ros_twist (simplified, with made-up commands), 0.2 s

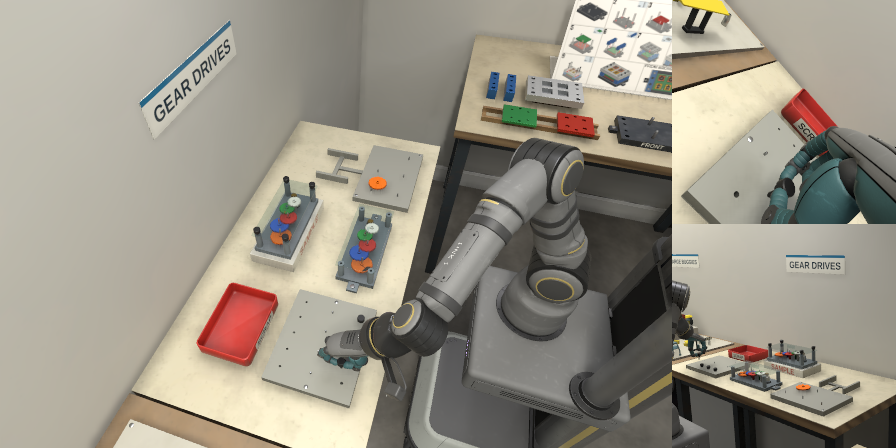R 410 291 51, 4 0 -100, 100 1 4, 1, tips 14 30 89, 15 50 91, 5 38 52. Base. Camera 317 586 791, 21 -62 -75, -95 -31 -1

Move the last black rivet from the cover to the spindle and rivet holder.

twist: {linear: {x: -0.011, y: 0.037, z: -0.047}, angular: {x: 0.00, y: 0.00, z: 0.00}}
gripper: {position: 0.001}
thumb: {thumb_x: 0.000, thumb_y: 0.000, thumb_z: 0.000}
index: {index_x: 0.000, index_y: 0.000, index_z: 0.000}
middle: {middle_x: 0.000, middle_y: 0.000, middle_z: 0.000}
cmd_vel: {linear: {x: 0.000, y: 0.000}, angular: {z: 0.00}}
